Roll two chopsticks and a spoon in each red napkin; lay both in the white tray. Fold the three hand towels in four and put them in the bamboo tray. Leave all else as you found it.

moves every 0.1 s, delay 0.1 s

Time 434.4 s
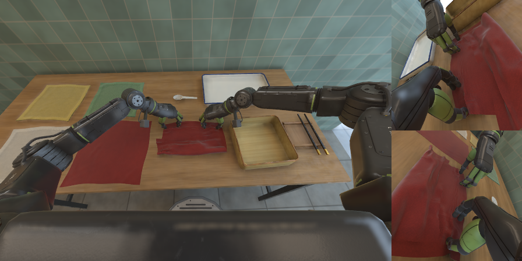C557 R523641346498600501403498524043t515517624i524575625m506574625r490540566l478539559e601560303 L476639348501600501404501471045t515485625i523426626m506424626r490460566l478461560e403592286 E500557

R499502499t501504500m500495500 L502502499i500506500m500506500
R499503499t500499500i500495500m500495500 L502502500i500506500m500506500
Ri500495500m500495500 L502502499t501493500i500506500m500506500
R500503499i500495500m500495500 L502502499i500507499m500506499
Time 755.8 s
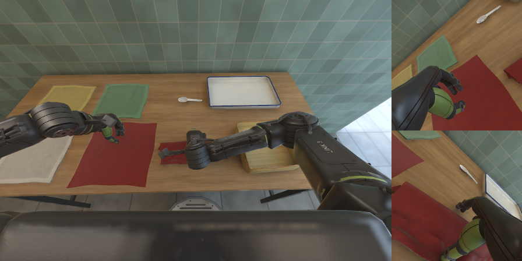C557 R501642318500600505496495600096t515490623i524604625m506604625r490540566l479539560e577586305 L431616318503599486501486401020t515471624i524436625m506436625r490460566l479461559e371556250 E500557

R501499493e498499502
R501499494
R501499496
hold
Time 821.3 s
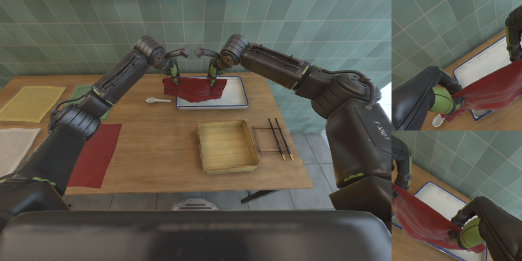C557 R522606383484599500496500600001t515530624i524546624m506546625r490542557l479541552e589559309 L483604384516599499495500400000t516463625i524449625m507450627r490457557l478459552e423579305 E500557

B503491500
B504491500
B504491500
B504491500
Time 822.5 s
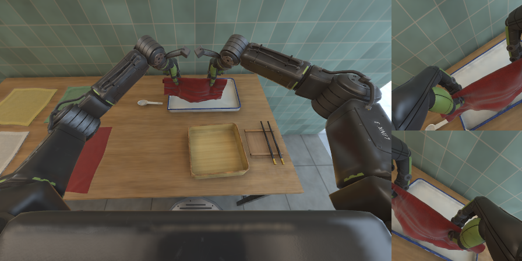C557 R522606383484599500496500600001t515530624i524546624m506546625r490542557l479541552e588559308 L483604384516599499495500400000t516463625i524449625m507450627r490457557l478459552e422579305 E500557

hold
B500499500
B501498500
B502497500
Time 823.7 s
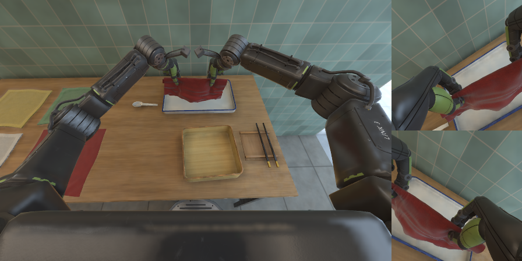C557 R522606383484599500496500600001t515530624i524546624m506546625r490542557l479541552e588559308 L484604384516599499495500400000t516463625i524449625m507450627r490457557l478459552e422579305 E500557

B503492499
B503493500
B503494500
B502494500
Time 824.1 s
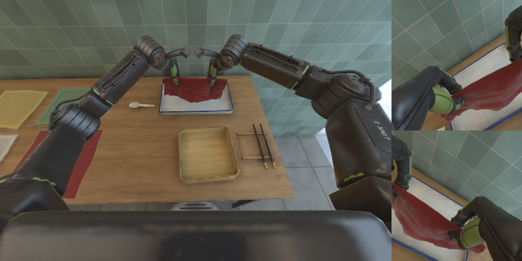C557 R522606383484599500496500600001t515530624i524546624m506546625r490542557l479541552e588560308 L483604384516599499495500400000t516463625i524449625m507450627r490457557l478459552e422579305 E500557

B501496500
hold
hold
hold
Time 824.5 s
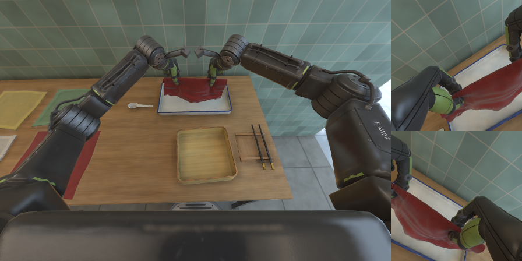C557 R522606383484599500496500600001t515530624i524546624m506546625r490542557l479541552e589559308 L483604384516599499495500400000t516463625i524449625m507450627r490457557l478459552e422579305 E500557

hold
hold
hold
hold
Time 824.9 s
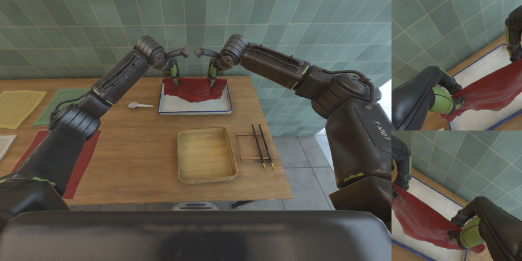C557 R522606383484599500496500600001t515530624i524546624m506546625r490542557l479541552e589559309 L483604384516599499495500400000t516463625i524449625m507450627r490457557l478459552e423579305 E500557

hold
R500499504501500500500 L499499504501500500500
R500500510502500500500 L499500510502500500500
R499501513503500500500 L500502513503500500500
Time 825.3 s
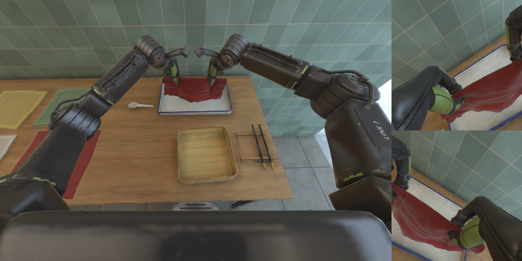C557 R522606385484599501497499600001t515530624i524546624m506546625r490542557l479541552e588560309 L483604386516599500495501400000t516463625i524449625m507450627r490457557l478459552e423579306 E500557

R499502514504500500500 L500503514504500500500
R499503514504500500500 L499503514504500500500
R499504514503500500500 L500504514503500500500
R499505513503500500500 L500505513503500500500
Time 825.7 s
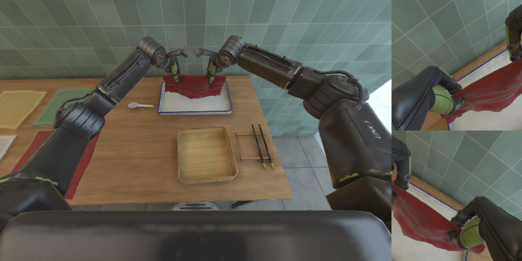C557 R522609392484599506496494600001t515530624i524546624m506546625r490542557l479541552e584561310 L483606394516599505495506400000t516463625i524449625m507450627r490457557l478459552e427579307 E500557

R500506513504500500500 L499506513504500500500
R500506512504500501500 L499507512504500500500
R500507512503500500500 L500508511503500501500
R500508511503500500500 L500509511503500501500
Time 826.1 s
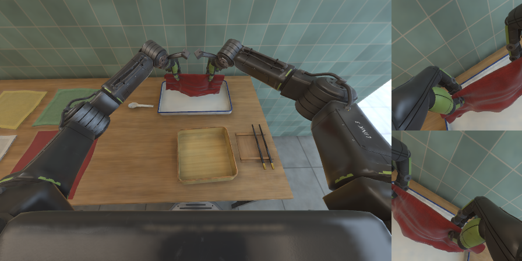C557 R522612399484598510496489599001t515530624i524546624m506546625r490542557l479541552e580564311 L483610400516598510495511401000t516463625i524449625m507450627r490457557l478459552e430579307 E500557

R499510510503500500500 L500509511503500500500
R500511510503500500500 L500511509503500500500
R499512509 L499512508
R500512507502500500500 L500513507502500500500
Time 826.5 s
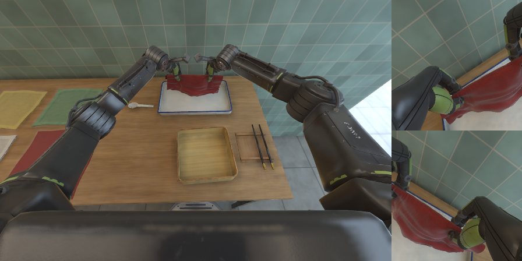C557 R522617403484598514496486599001t515530624i524546624m506546625r490542557l479541552e577566311 L483615404515598513494514401000t516463625i524449625m507450627r490457557l478459552e433580308 E500557

R500512506 L500512506503500500500
R500512505502500500500 L499512505
R499511503502500500500 L500511504
R500506501 L500506501501500500500
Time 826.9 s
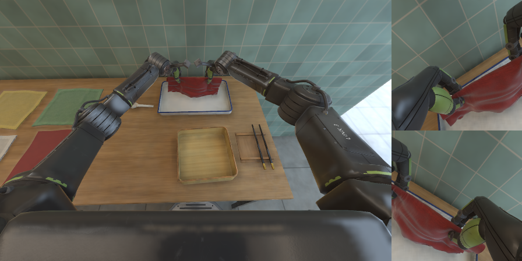C557 R521623406484597516496483599001t515530624i524546624m506546625r490542557l479541552e573569311 L483621408515598516495517402000t516463625i524449625m507450627r490457557l478459552e436581308 E500557

hold
hold
hold
hold
hold
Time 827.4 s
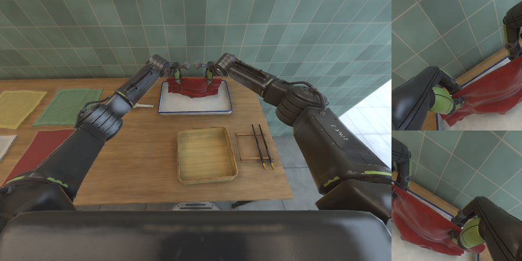C557 R522624407484597517496483598001t515530624i524546624m506546625r490542557l479541552e572570311 L483622408515597517494518402000t516463625i524449625m507450627r490457557l478459552e437582308 E500557

hold
hold
R500502498 L501502498
R500505499 L501506498
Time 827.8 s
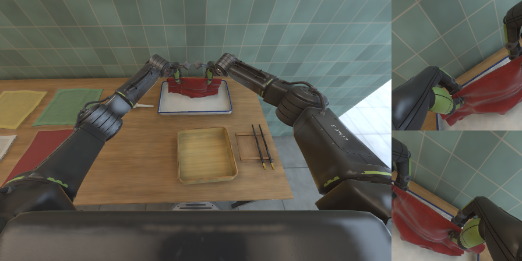C557 R522624407484597517496483598001t515530624i524546624m506546625r490542557l479541552e572570311 L483622408515597517495518402000t516463625i524449625m507450627r490457557l478459552e437582308 E500557

R500507499501500501500 L500508498
R500506498 L500507498
R500506497 L500506498
R500506497e495500501 L500505497500499499500
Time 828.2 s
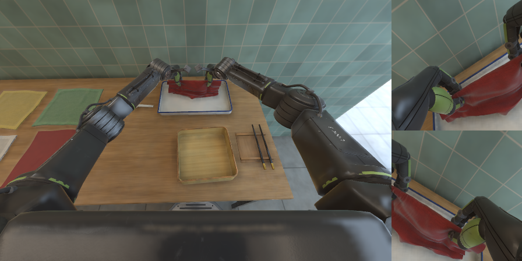C557 R522627407483597517496482598001t515530624i524546624m506546625r490542557l479541552e571572311 L483626408515597516495517402000t516463625i524449625m507450627r490457557l478459552e438583307 E500557

R500505497 L500505497
R500503497500501500500 L500504497500500500500
R500503494 L500503494
R500502492499500500500 L500502491
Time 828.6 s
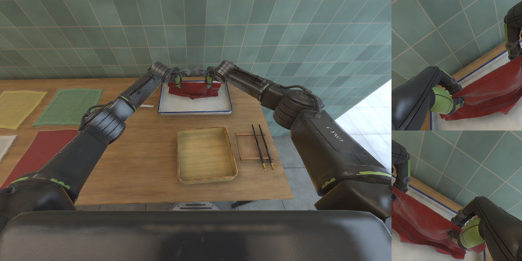C557 R521630406484597517497482598001t515530624i524546624m506546625r490542557l479541552e571572311 L483629408516597516495517402000t516463625i524449625m507450627r490457557l478459552e438584307 E500557

R501502489 L500501489499500500500
R501502487 L500501488
R501501488499500500500 L500501488499500500500
R500500489 L501500488
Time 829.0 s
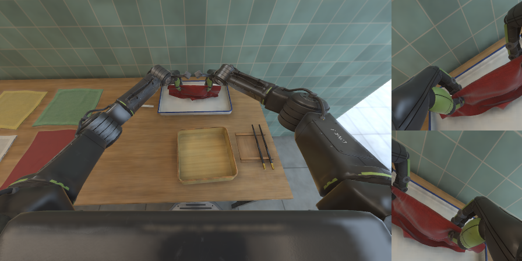C557 R522632402483597516497483599001t515530624i524546624m506546625r490542557l479541552e574573310 L483630403516598515495516401000t516463625i524449625m507450627r490457557l478459552e435587305 E500557

R501500490499500500500 L500500489499500500500e493501498
R500500490499500500500 L500501490
R500500490499500500500 L500499491499500500500
R501500490499500500500 L500500490498500500500
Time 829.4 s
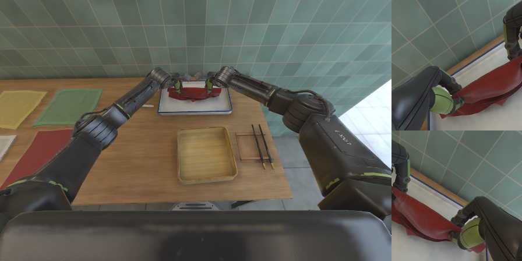C557 R522632398484598514497485599001t515530624i524546624m506546625r490542557l479541552e578574308 L483631399516598514495515401000t516463625i524449625m507450627r490457557l478459552e431589303 E500557

R501500491499500500500 L501499491
R500500491499500500500 L501499492499500499500
R500499492498500500500 L500499492
R500499493 L499499493499500500500
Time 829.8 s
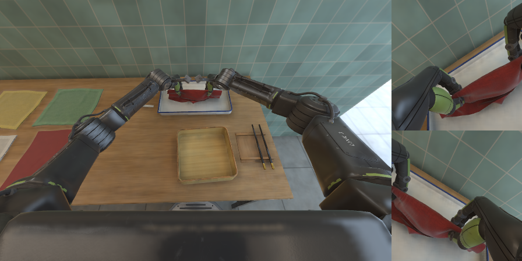C557 R522633395484598513497487599001t515530624i524546624m506546625r490542557l479541552e580575308 L483631396516598512496513401000t516463625i524449625m507450627r490457557l478459552e429590302 E500557

R500498495 L500499495
R500499497
hold
hold
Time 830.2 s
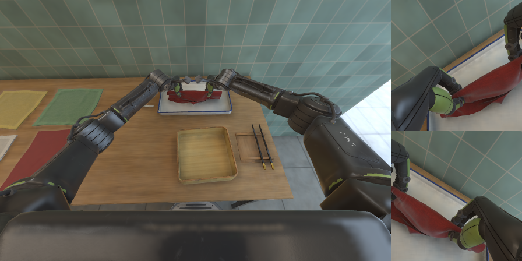C557 R522633393484598512497488599001t515530624i524546624m506546625r490542557l479541552e581575308 L483631395516598512495512401000t516463625i524449625m507450627r490457557l478459552e428590301 E500557

hold
hold
L500498499
hold
L500498499
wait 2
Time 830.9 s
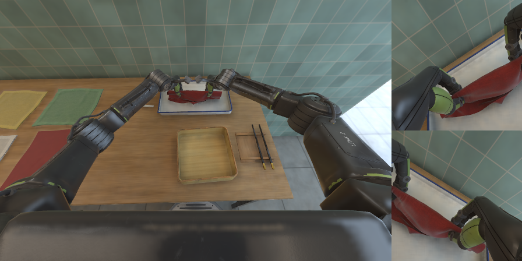C557 R522633393483598512497488599001t515530624i524546624m506546625r490542557l479541552e581575308 L483631395516598512495512401000t516463625i524449625m507450627r490457557l478459552e428590301 E500557

R500499497502500500500 L500499497502500500500
R500500496504500500500 L500500495503500500500
R500501495505500500500 L500501494504500500500
R500501495505500500500 L500501495505500501500
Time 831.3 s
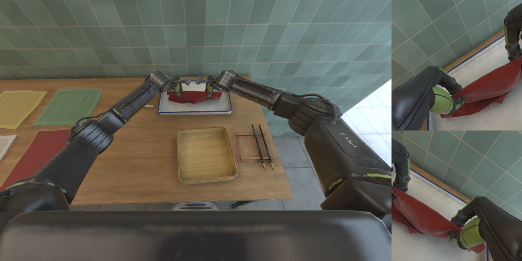C557 R522633393484598514497485599001t515530624i524546624m506546625r490542557l479541552e582576307 L483631394516598514495515401000t516463625i524449625m507450627r490457557l478459552e428591300 E500557

R500501494505500500500 L500501494505501500500
R500501494505500500500 L500501493505501500500
R500501494506500499500 L500502493506500500500
R500502493506500500500 L501501493506500500500
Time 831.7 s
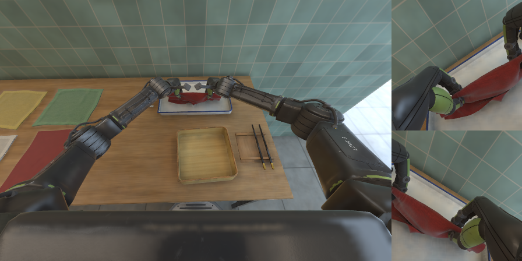C557 R522634391484596522497478597001t515530624i524546624m506546625r490542557l479541552e585579305 L483632392516597521495522403000t516463625i524449625m507450627r490457557l478459552e425594297 E500557

R501502493506500500500 L500502492505500500500
R501502493506500500500e504506496 L500501493506500500500
R500501493506500500500 L501502493506500500500
R500502492505500500500 L501502492506500500500e496506493
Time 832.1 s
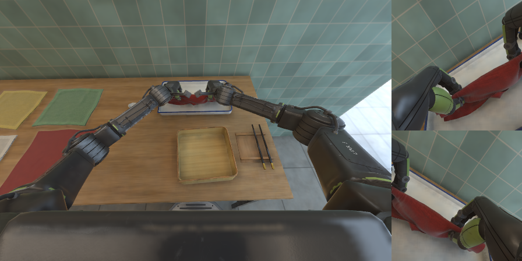C557 R522635389484594530497469595001t515530624i524546624m506546625r490542557l479541552e587582302 L483633390516594530495531405000t516463625i524449625m507450627r490457557l478459552e423598293 E500557

R500502492505500501500 L500501492506500500500
R500501493506500500500 L500501492505500500500
R500501493506500500500 L500501492505500500500
R500501493505500500500 L500501492505500501500
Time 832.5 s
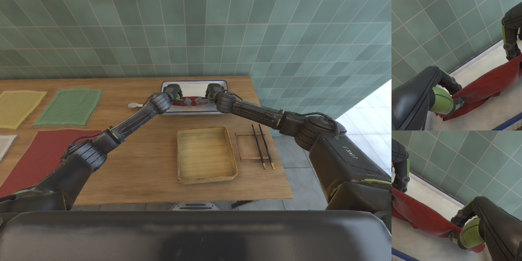C557 R522636386484591538497461592001t515530624i524546624m506546625r490542557l479541552e589586300 L483634388516591538495539408000t516463625i524449625m507450627r490457557l478459552e421601290 E500557

R500501493504500500500 L501501493504500500500
R500501494504500501500 L501501494504500500500
R500500496 L500500496
R500499498501500500500
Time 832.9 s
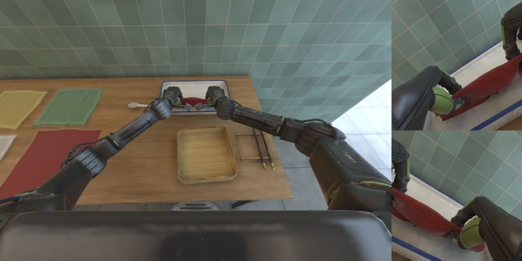C557 R522637384484588544497455589001t515530624i524546624m506546625r490542557l479541552e590589297 L483635385515589544495545411000t516463625i524449625m507450627r490457557l478459552e420605286 E500557

L500499499
hold
hold
hold
R500499498
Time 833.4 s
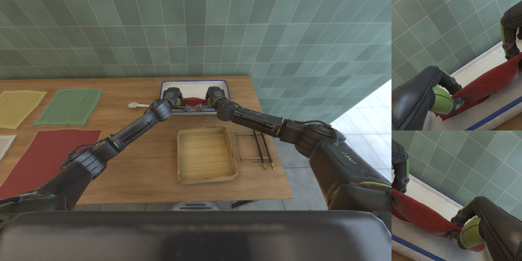C557 R522637384484588545497454589001t515530624i524546624m506546625r490542557l479541552e591590296 L483635385515588544495545411000t516463625i524449625m507450627r490457557l478459552e420605286 E500557

R500500498501500500500 L500499498501501500500
R500501497502500500500 L500501497503501500500
R500501497503500500500 L499502497503500500500
R501502497504500500500 L500502496503500500500
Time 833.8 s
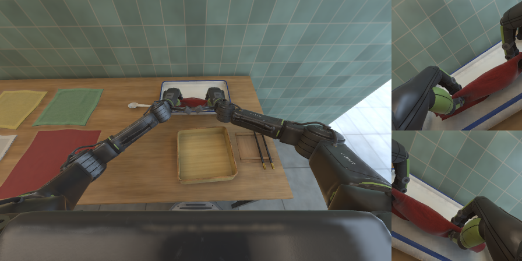C557 R522638383484587546497453588001t515530624i524546624m506546625r490542557l479541552e591590296 L483636385515587546494548412000t516463625i524449625m507450627r490457557l478459552e420606285 E500557

R501502496504500500500 L500501497504500500500
R500501497503500500500 L500501497503500500500
R500500498 L500500498502500500500
L500499499
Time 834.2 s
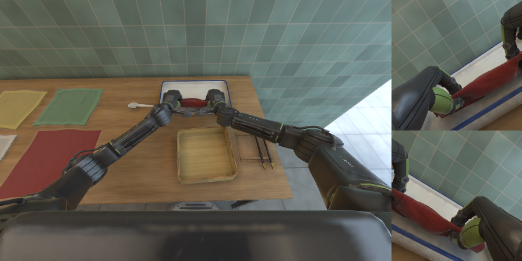C557 R522639383484585550497449586001t515530624i524546624m506546625r490542557l479541552e591593294 L483637384515585550495551414000t516463625i524449625m507450627r490457557l478459552e420608282 E500557

hold
hold
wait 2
R500498499t500506498i499498499m500498498 L500498499499500500500t500491498i499503499m499505497
Rt500500499i501508502m501508500r499499502l500499501 Lt499500499i500494501m500495499r500501502l501500502
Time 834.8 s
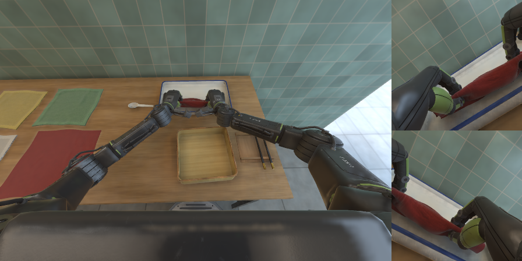C557 R522639382484585550497449586001t515530624i524546624m506546625r490542557l479541552e591593294 L483637384515585550495552414000t516463625i524449625m507450626r490457557l478459552e421608282 E500557

R500498499499500500500t500491500i502521503m501520501r500499504l501498505 Lt499513500i501483501m500481500r500502506l500501503
R500497500t500486501i501528502m500524501r500498508l500499504 L500498499499500500500t499520500i501474501m500475500r500503506l501502506
R500497500499500500500i500520500m500522500l500499503 L500497499i500481499m500480499r500501506
R500497499498500500500i498512498r500499504l500500502 L500497499499500500500i499491499m500490499r500500504l501501504
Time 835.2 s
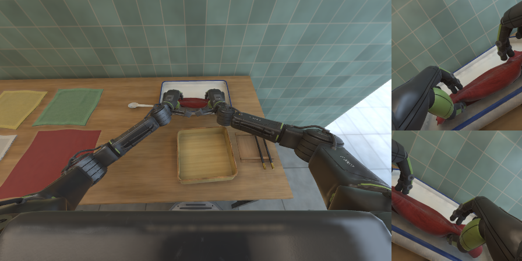C557 R522638383484586549497450586038t515519625i525572626m507571626r490540564l478540556e591592294 L483636384515586549495550414039t515480625i525425626m507427626r490460564l479461558e420608283 E500557

Ri498505499r500500502 L500498499r500500502l500500502
R500497499499500500500l500500502 L500497500498500500500
R500497499499500500500
R500497500499500500500 L500498499499500500500
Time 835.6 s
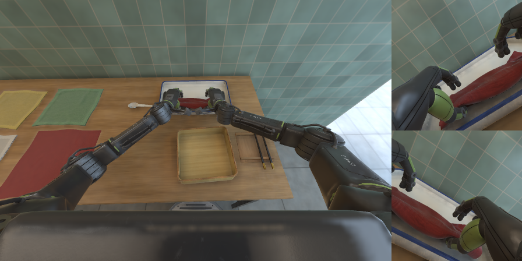C557 R522638382484587547497451587045t515517625i523577625m507577625r490540566l478539558e591592295 L483636384515587547495548413045t515483624i524423626m507423625r490460566l479461560e420607283 E500557

R500498500499500500500l501500501 L500498499499500500500
R500498499499500500500 L500497499499500500500
R500498499499500500500 L500497499499500500500
R500497499499500500500 L500497499499500500500
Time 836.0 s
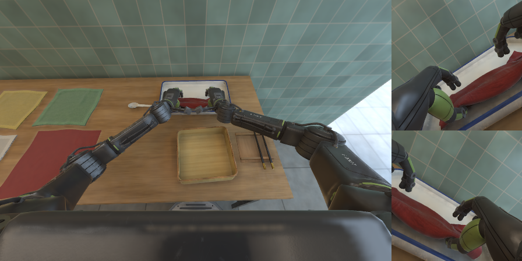C557 R522637383483587546497453588045t515517625i523577625m507577625r490540566l479539559e591591295 L483635384515588545494547412045t515483624i524423626m507423625r490460566l479461560e420606284 E500557

R500497499499500499500 L500497499499499500500
R500498499499500500500
hold
R500499499500500500500
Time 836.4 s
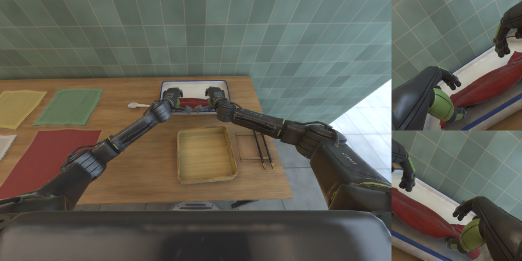C557 R522637383483588545497454589045t515517625i523577625m507577625r490540566l479539559e591590296 L483635384515588545495546411045t515483625i524423626m507423625r490460566l479461560e420606285 E500557

hold
hold
hold
R500497497 L500498498
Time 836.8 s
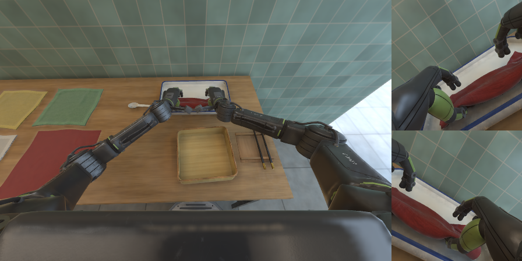C557 R522637383484588545497454589045t515517625i523577625m507577625r490540566l479539559e591590296 L483635384515588545495546411045t515483624i524423626m507423625r490460566l479461560e420606285 E500557

R501496495 L500497496499501500500
R501496495 L499496494
R500496495 L499496494500500500500
R500496494 L500496495
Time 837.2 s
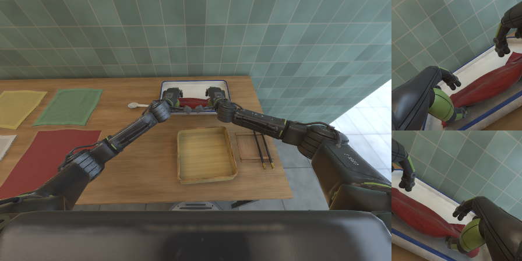C557 R522636381484588545496454589045t515517625i523577625m507577625r490540566l479539559e592590295 L483634382515589544495545411045t515483624i524423626m507423625r490460566l479461560e419605284 E500557

R500497495 L500496496
R500497497 L500497497
hold
R500499499
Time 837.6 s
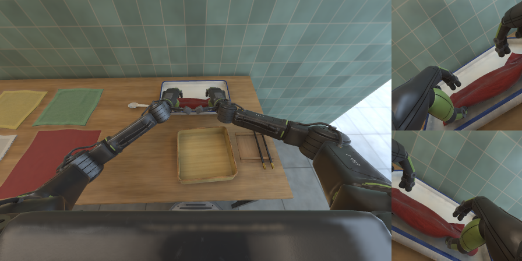C557 R522635380484588545496454589045t515517625i523577625m507577625r490540566l479539559e593590295 L483633381515589544495545411045t515483624i524423626m507423625r490460566l479461560e418606284 E500557

hold
hold
R500493494499500500500e503493502 L500493494499500500500
R500488489498500500500 L501487489498500500500
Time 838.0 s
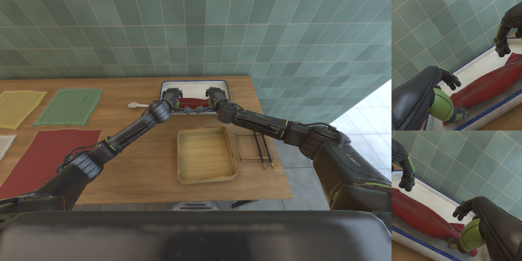C557 R522635379484588544497455589045t515517625i523577625m507577625r490540566l479539559e594589295 L483633380515589543495544411045t515483624i524423626m507423625r490460566l479461560e418605283 E500557

R500484488497500500500 L500483489498500500500
R500484489496500500500 L500483491497500500500
R501481494495500499500 L499481494496500500500e494489509
R502481497494500499500 L498481497495499500500
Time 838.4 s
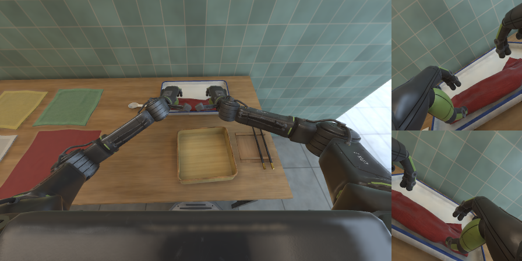C557 R522629375484590540497459591045t515517625i523577625m507577625r490540566l479539559e596586296 L484627377515590540495541409045t515483625i524423626m507423625r490460566l479461560e416604284 E500557

R503480498494500499500 L496480499495499501500
R504479498494501498500 L494479500494499501500
R506479499494501498500e502480508 L492478499493498502500
R507479500493501498500 L490479499493497502500
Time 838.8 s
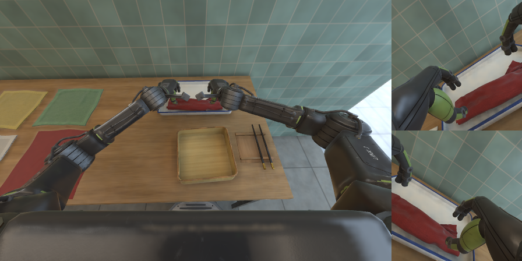C557 R524619374486594531497469595045t515517625i523577625m507577625r490540566l479539559e598577299 L481617376513594531496532405045t515483624i524423626m507423625r490460566l479461560e414597290 E500557

R509479500493502497500 L488480500493497502500
R509480499493502497500 L487480500493497502500
R509481499493501497500 L488482500493496503500
R508484500493501497500 L489485500493497502500
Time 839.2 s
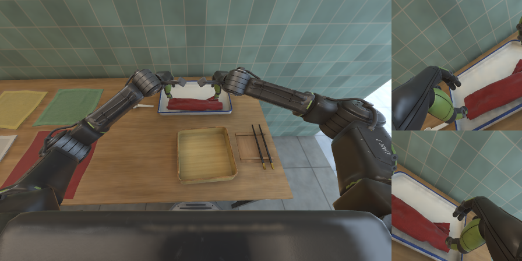C557 R527612374490597522498478597045t515517625i523577625m507577625r490540566l479539559e599572301 L476610375509597522499522403045t515483624i524423626m507423625r490460566l479461560e413592293 E500557

R505491500496501498500 L494490500496498501500
R501496499
L500499499
hold
hold
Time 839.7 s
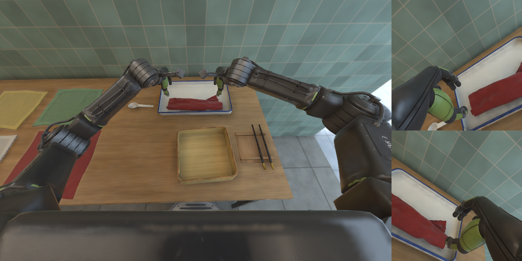C557 R529609374493598517498483598045t515517625i523577625m507577625r490540566l479539559e599568302 L474607375507598518501518402045t515483625i524423626m507423625r490460566l479461560e413589295 E500557

hold
hold
L500500499
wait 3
Lt500501500i500498500
Lt500507501i498491501m499509497
Lt500517501i495481501m498525480
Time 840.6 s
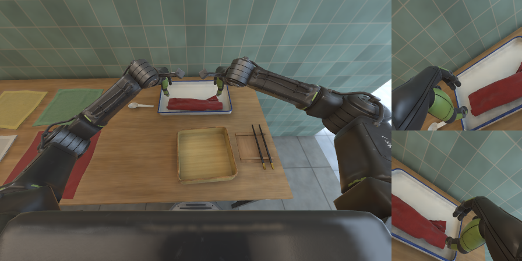C557 R529609374493598517498483598045t515517625i523577625m507577625r490540566l479539559e599568302 L474607376507598518501518402046t515484625i524422626m507424625r490460566l479461560e413589295 E500557

Lt500524499i494477498m499531460
Lt501521498i494482497m501519461
Lt500513497m501507476
Lm501501489
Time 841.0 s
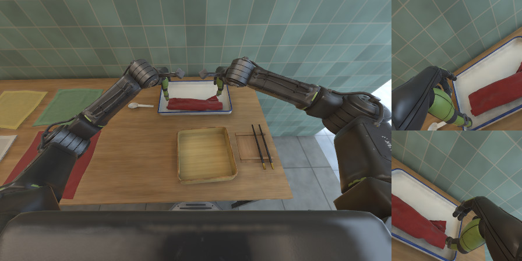C557 R529609374493598517498483598045t515517625i523577625m507577625r490540566l479539559e599568302 L474607376507598518501518402066t515507624i517398625m505455587r490460566l479461560e413589295 E500557

Lm500501494
Lt500501500m500500496
R504499496500498500500t500497500i500503500m500504500 L496499500t500483502i499511502
R510499492499494499500 L491499500499500500500
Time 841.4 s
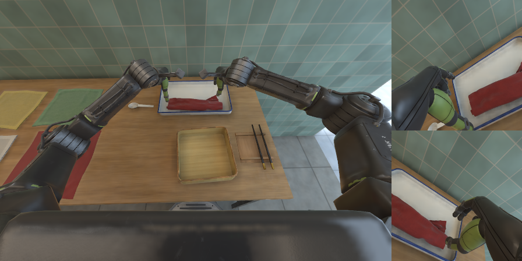C557 R529609374493598517498483598046t515517625i523577625m507577625r490540566l479539559e600568301 L473607376507598518501518402071t515512623i516395624m506456575r490460566l479461560e413589295 E500557

R514499488498491499500 L487499500i499515501
R516499487498490500500 L485499501499500501500t500491500i500511500
R517500486499489500500 L485500501498500501500t500489500i500510500
R518500485499488499500e522492484 L484500502t500488500i500510500
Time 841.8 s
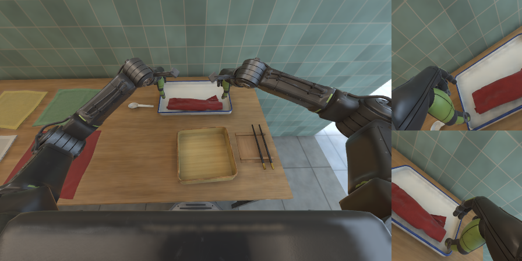C557 R535609370492599514487485598051t515514625i523580625m507581625r490540566l479539559e606567297 L468607376506598516501516401045t515494625i515412626m506456574r490460566l479461560e410588294 E500557

R518500485498487499500 L483501502499499501500t500490500i500510500
R518500484498487499500 L483501501498499501500t500492500i500511500
R518501483498487499500 L483501501t500501499i500503499
R518501483498487499500 L483502502499500500500t501494498i501509498m500500499r500500499l500500499
